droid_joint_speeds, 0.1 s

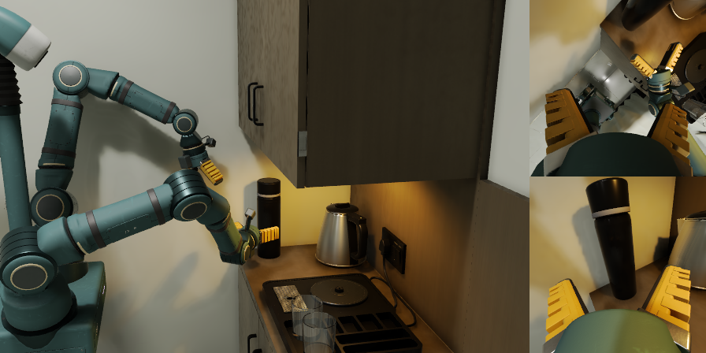R joints -10 70 15 89 130 46 -3, 639 232 134, 49 87 -1, 87 -49 0, 87. L joints -2 4 -3 115 -24 48 -132, 482 266 279, 25 -1 -97, 59 -79 16, 87. Torso joints 168. Camera 341 -1384 733, 19 95 -25, 98 -20 0

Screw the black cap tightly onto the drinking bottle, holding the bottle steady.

done
